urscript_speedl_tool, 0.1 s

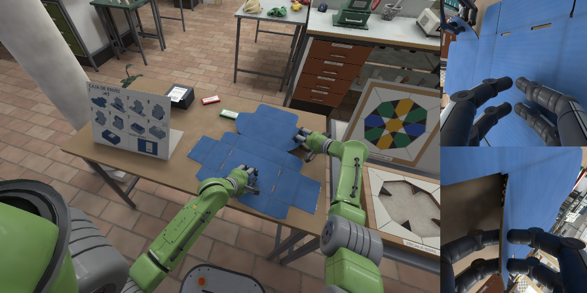R 343 641 558, -36 54 76, -66 -72 20, 0, tips 18 -15 129, 18 1 129, -18 -1 127, -18 -17 129. L 121 660 376, 57 59 58, -15 77 -62, 3, tips 18 9 146, 18 -9 147, -18 -10 147, -18 9 147. Base. Camera 689, 0 78 62, 100 0 0

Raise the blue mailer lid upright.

speedl(in_tool([0.005, 0.004, -0.008, -0.04, -0.03, -0.06]), a=5) # right
rq_move(255) # right
set_thumb([0.000, 0.000, 0.000]) # right
set_index([0.000, 0.000, 0.000]) # right
set_middle([0.000, 0.000, 0.000]) # right
set_ring([0.000, 0.000, 0.000]) # right
speedl(in_tool([0.000, 0.000, 0.000, 0.00, 0.00, 0.00]), a=5) # left
rq_move(249) # left
set_thumb([0.000, 0.000, 0.000]) # left
set_index([0.000, 0.000, 0.000]) # left
set_middle([0.000, 0.000, 0.000]) # left
set_ring([0.000, 0.000, 0.000]) # left
set_base([0.000, 0.000, 0.00])
